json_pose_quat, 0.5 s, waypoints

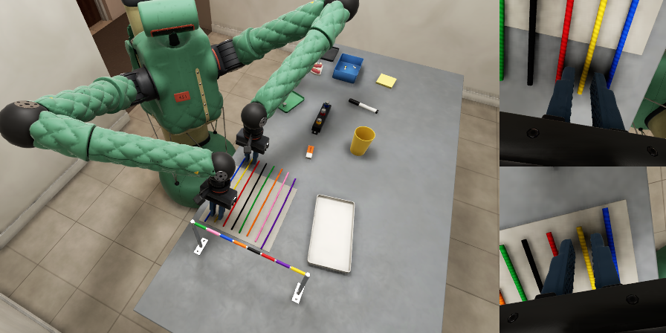R 740 -165 827, 14 -22 -96, -83 -55 0, 19. L 598 49 827, 6 -9 -99, -83 -55 0, 19. Camera 1195 -302 1728, -51 30 -81, 50 87 0
{"right": {"position": [0.740, -0.165, 0.827], "rotation": [0.063, 0.874, -0.468, 0.117], "gripper": 0.019}, "left": {"position": [0.598, 0.049, 0.827], "rotation": [0.026, 0.880, -0.472, 0.047], "gripper": 0.019}}

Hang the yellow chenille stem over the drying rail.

{"right": {"position": [0.739, -0.165, 0.814], "rotation": [0.063, 0.874, -0.467, 0.117]}, "left": {"position": [0.598, 0.049, 0.813]}}
